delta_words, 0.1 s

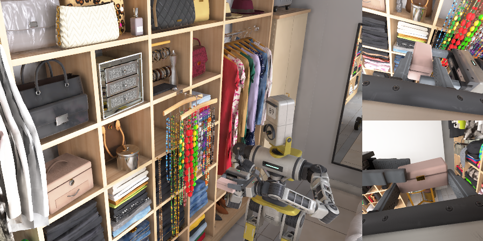R 228 922 1415, -58 4 -81, -81 1 58, 89. L 245 893 1386, -79 19 58, 59 0 81, 41. Camera 2200, 0 38 92, 100 0 0

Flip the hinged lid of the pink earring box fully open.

R right 0 tipaway 0 close 29 L left 1 tipaway 1 tipright 1 close 21
